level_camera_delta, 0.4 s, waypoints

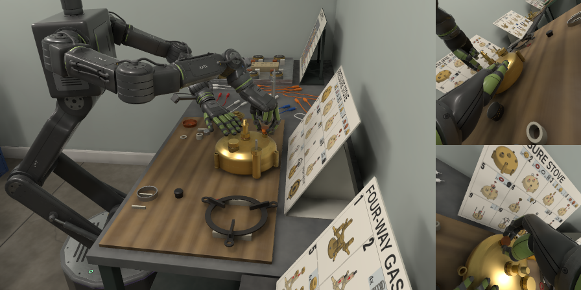R 115 487 1032, 0 100 1, 91 1 -41, 17, tips 15 31 124, 24 63 125, 6 63 125, -10 40 59, -21 40 53. L -28 571 1127, 18 92 -34, -42 38 82, 30, tips 55 -104 74, 26 -144 96, 4 -154 101, -18 -145 97, -40 -123 85. Base. Camera 601, -3 46 89, 100 5 0

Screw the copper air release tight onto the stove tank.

R501500500499602500485t503521493i498490497m500489496r499501498l500501499 L498516504508499505485t500500500i500500500m501528522r501502503l500500500 B500500499
